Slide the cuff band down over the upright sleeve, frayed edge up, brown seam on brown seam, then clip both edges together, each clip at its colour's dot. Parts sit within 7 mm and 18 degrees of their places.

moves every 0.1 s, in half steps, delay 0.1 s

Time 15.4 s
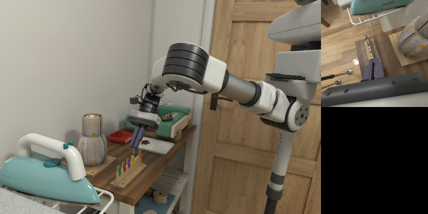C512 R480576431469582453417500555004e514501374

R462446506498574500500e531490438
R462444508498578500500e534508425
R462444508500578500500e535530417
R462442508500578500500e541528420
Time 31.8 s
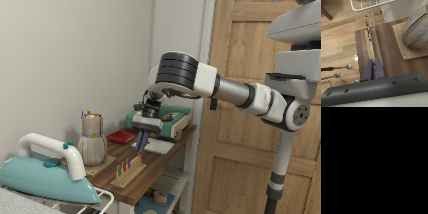C512 R486586437479583449408501538007e509508383

hold
hold
R500492500
R498482500500502502500
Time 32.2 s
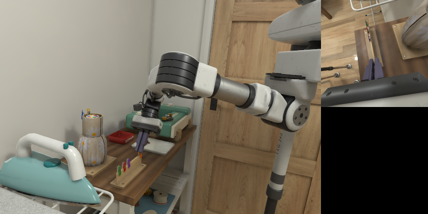C512 R486586437479584449408500538004e509508382

R494466499500508502500
R486448498500518500500
R467432494498538500500
R450424493498558500500
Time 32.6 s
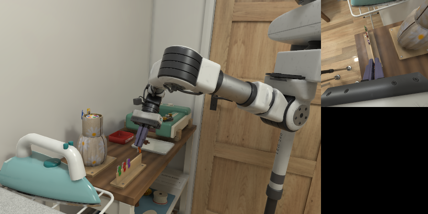C512 R484579437475584451410500544004e511503381

R440418494500572500500e538470436
R438414493500576500500e538494421
R437414491500576500500e537514419
R436416493498576500500e530534422
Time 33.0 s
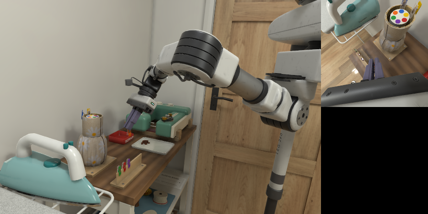C512 R473561436456584468441500581004e518497368

R428424491498576502500
R421436490500576502500
R411456486500574500500
R405478485500568500500
